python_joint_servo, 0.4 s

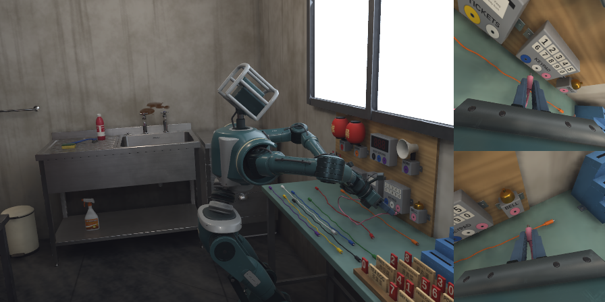R joints 104 62 -123 118 -149 60 -87, 540 -323 110, 74 -19 -65, -25 -97 0, 12. L joints 96 -6 -113 82 -139 64 -45, 561 -134 112, 78 -16 -60, 17 -87 47, 12. Torso joints 351. Base. Camera -356 -1703 717, 18 96 -22, 98 -19 -4
right.servo_j([1.821, 1.091, -2.155, 2.053, -2.592, 1.052, -1.511])
right.gripper.move(0.012)
left.servo_j([1.669, -0.112, -1.973, 1.429, -2.431, 1.116, -0.784])
left.gripper.move(0.012)
torso.move(0.351)
base.move(0.000, 0.000, 0.000)

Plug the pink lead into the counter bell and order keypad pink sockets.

right.servo_j([1.717, 1.032, -2.120, 1.828, -2.587, 0.724, -1.723])
right.gripper.move(0.000)
left.servo_j([1.520, -0.205, -1.993, 1.161, -2.630, 0.802, -0.757])
left.gripper.move(0.000)
torso.move(0.350)
